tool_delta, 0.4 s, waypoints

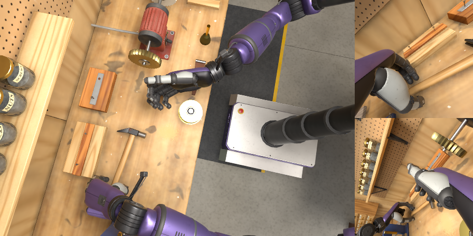R -44 864 160, -42 -8 -90, -87 32 38, 0, tips 113 167 140, 41 140 184, 9 147 195, -23 137 185, -55 120 159. L -289 1051 -145, 0 100 0, 98 0 -22, 58, tips 26 -39 218, 41 -124 219, 11 -124 219, -17 -74 105, -39 -71 95. Camera 1077, 0 99 15, 100 0 0

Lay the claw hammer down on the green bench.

R500498499t500500500i500500500m500500500r500500500l500500500 L500500497500500500502t500501500i500499500m500499500r500503510l502502508
